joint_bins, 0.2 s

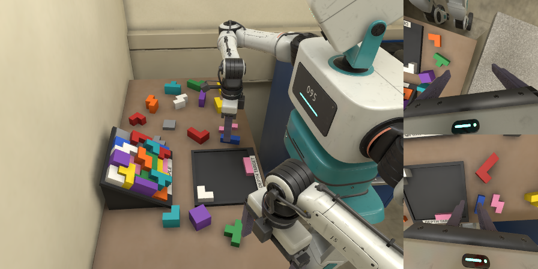R joints 75 57 -78 140 84 -95 -81, 295 -198 71, 0 0 -100, -31 -95 -1, 39. L joints 96 72 -85 131 99 -97 80, 329 281 138, 0 0 -100, -34 94 0, 128. Torso joints 380. Base. Camera 526 560 778, -13 -73 -67, -99 17 1

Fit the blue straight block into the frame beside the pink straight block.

125 148 130 133 128 131 122 77 128 128 128 128 128 128 127 255 128 128 128 128
